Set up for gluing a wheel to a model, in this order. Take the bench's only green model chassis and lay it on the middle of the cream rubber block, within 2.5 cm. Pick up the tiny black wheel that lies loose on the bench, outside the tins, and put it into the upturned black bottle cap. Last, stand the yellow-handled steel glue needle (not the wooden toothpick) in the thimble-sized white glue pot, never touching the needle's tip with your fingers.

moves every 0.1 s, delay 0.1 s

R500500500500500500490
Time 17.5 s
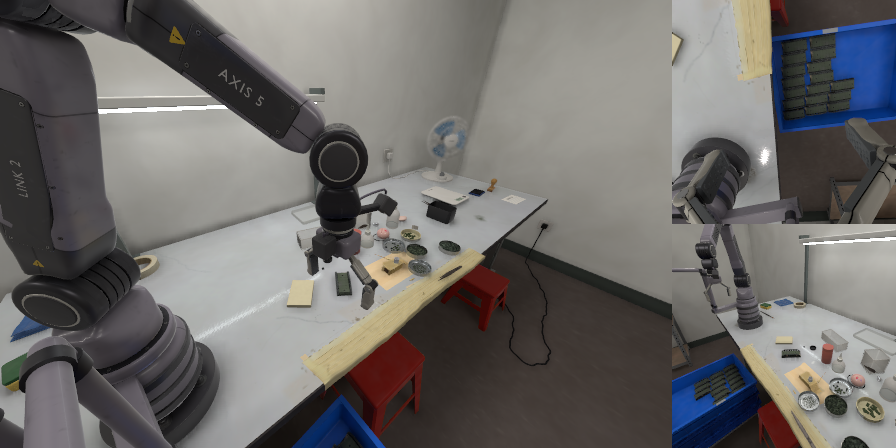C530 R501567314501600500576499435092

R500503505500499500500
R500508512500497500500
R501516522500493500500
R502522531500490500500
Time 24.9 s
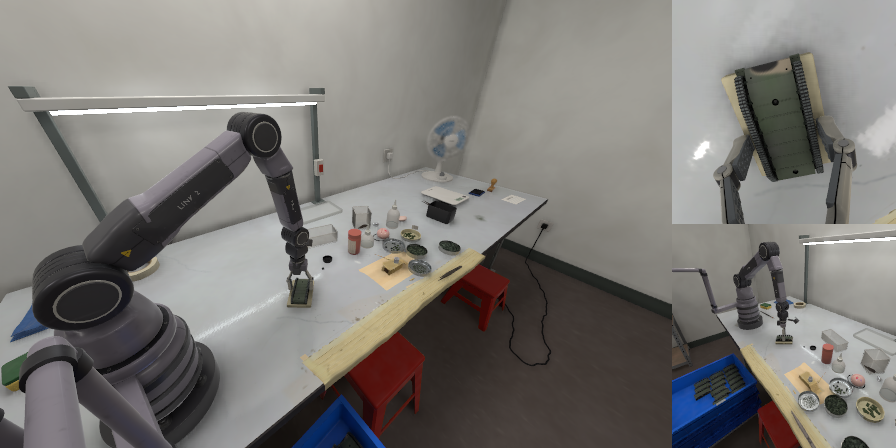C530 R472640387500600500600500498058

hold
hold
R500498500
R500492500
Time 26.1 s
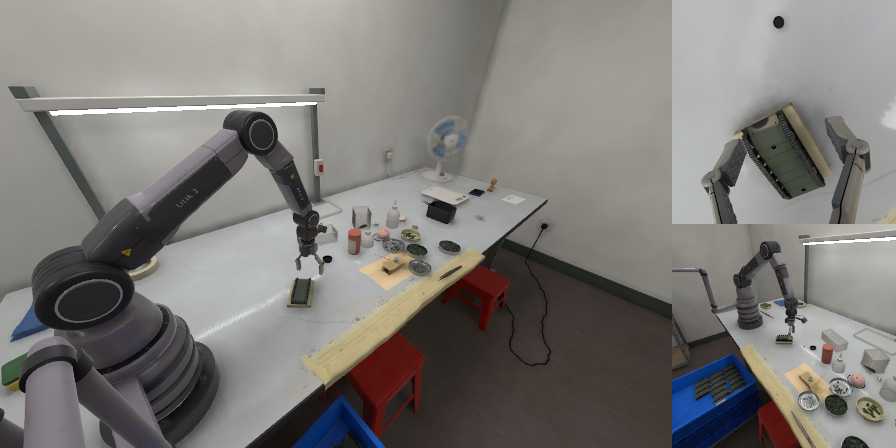C530 R480634401500600500595500469067

R515509528500517500461
R514513528500516500500
R513515527500515500500
R511513522500512500500
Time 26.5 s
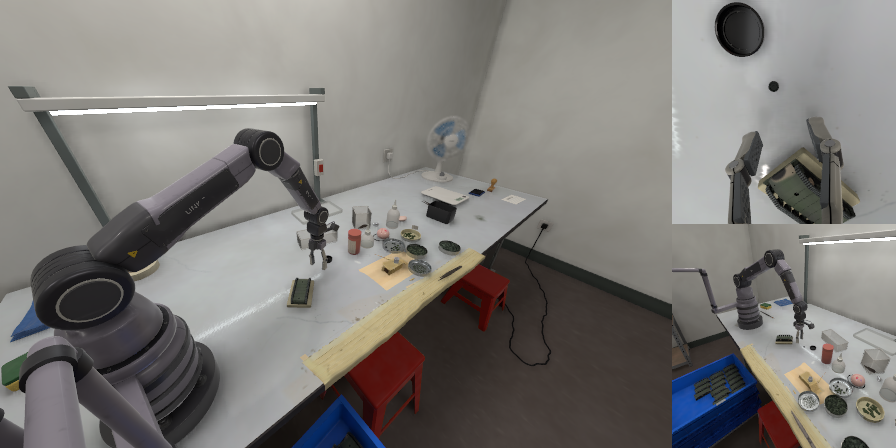C530 R486638413500600499585500447036

R508510515500508500500
R505505508501504500500
hold
hold
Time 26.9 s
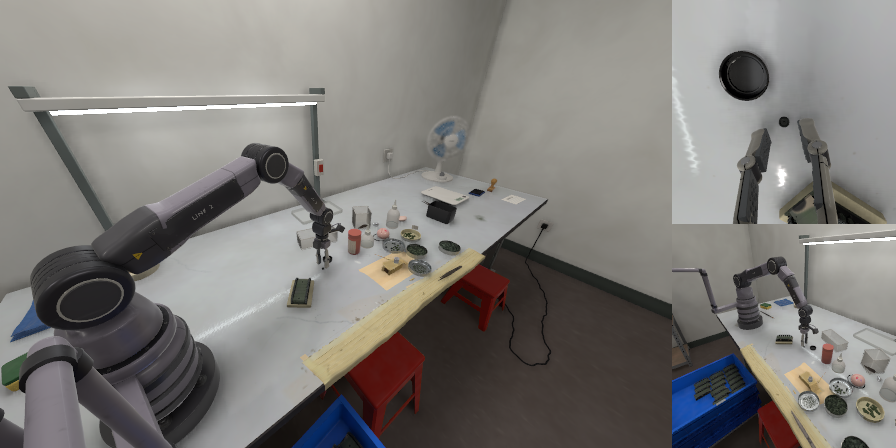C530 R489641418500600500579500438026

hold
R499504499
R499508499
R499511499
R499510500
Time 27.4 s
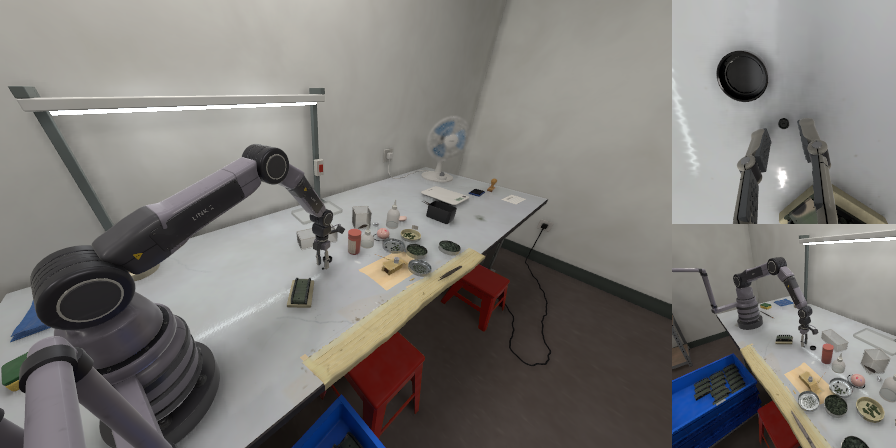C530 R489643418500600500579500438026

hold
R500502500
hold
R500500500500500500481
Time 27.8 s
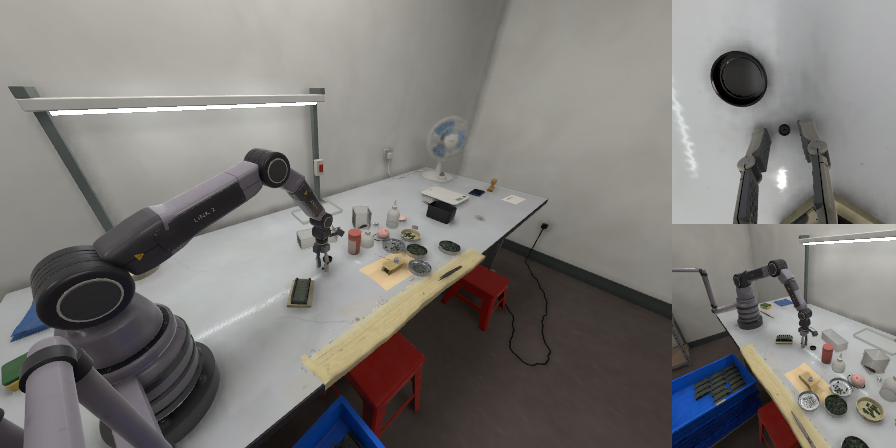C530 R488646418500600500579500438026

hold
hold
hold
hold
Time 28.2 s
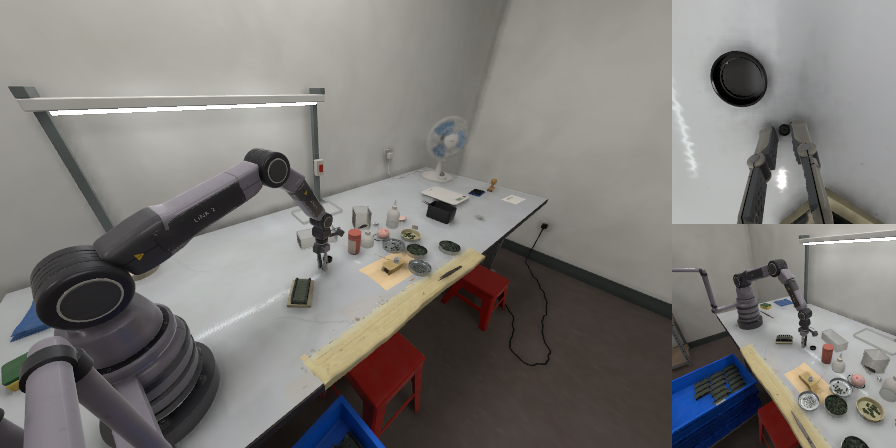C530 R488646418500600500579500438009

hold
hold
R500500500500500500497
R501495501500501500500
R501487503500502500500
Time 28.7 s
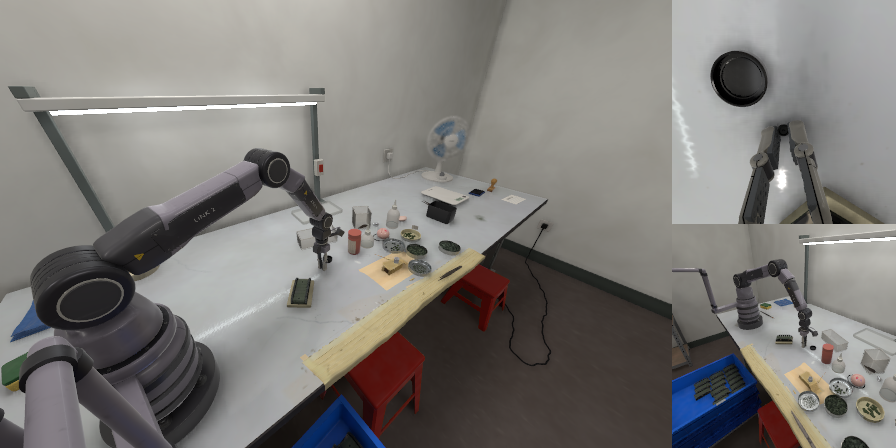C530 R488646418500600500579500438009

R503482507500506500500
R504483512499512500500
R505487515499517500500
R505493517500518500500
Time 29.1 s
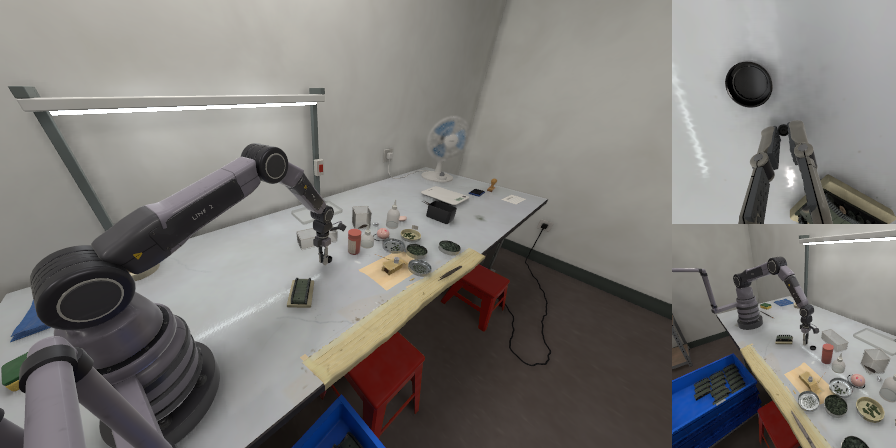C530 R489639421500600500573500431009

R505499518500516500500
R505503519500512500500
R504503515500507500500
hold
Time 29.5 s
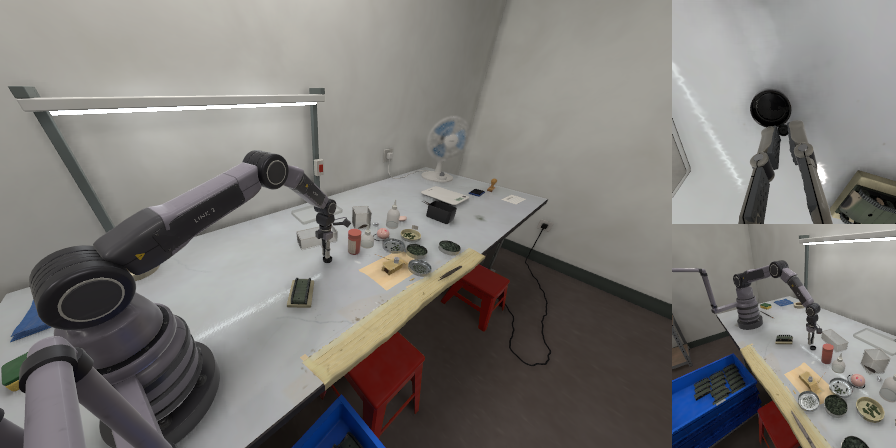C530 R492638428500600500555500417009

hold
hold
R501504501
R501508502
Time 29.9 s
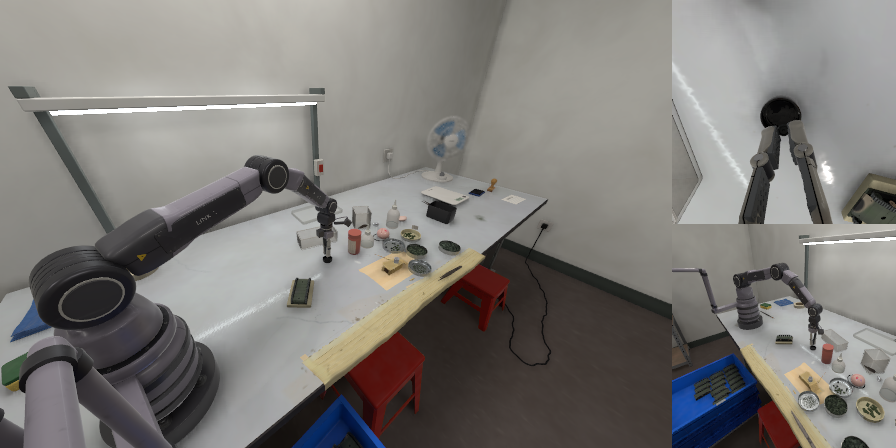C530 R492638430500600500553500415008

R501510502
R501509502
R500506501
R500502501500500500508
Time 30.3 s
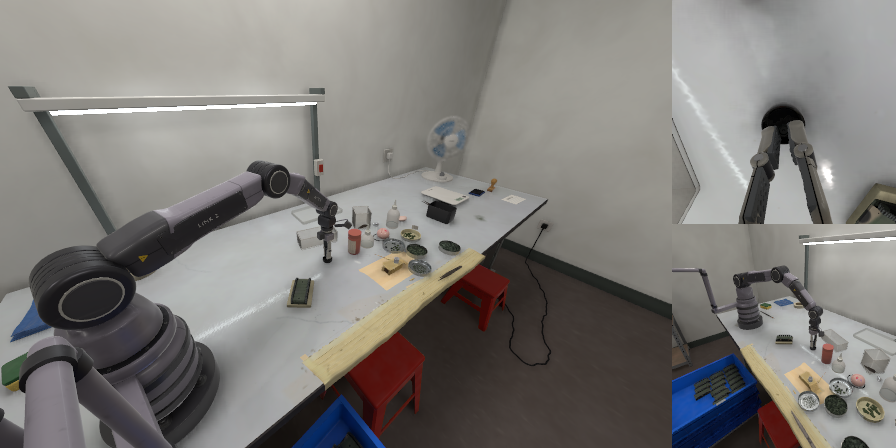C530 R493642431500600500553500415008

hold
hold
hold
R500498500
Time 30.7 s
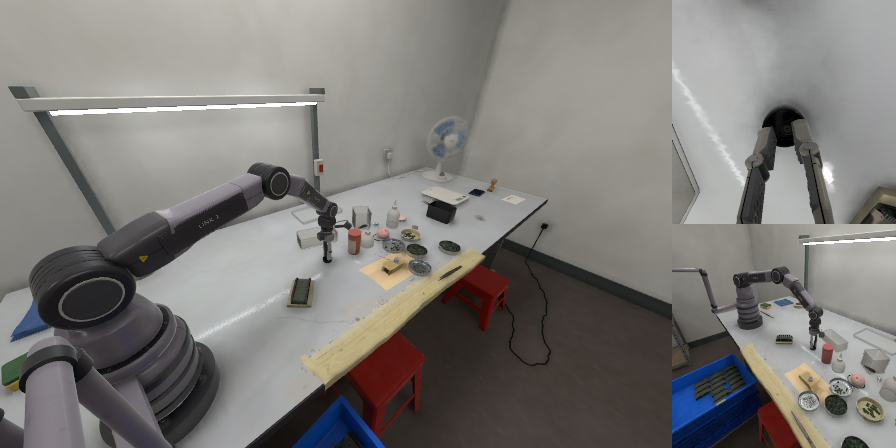C530 R493643431500600500553500415017

R503491499501500499500
R508484497
R518480493502501497500
R528481489503501494500
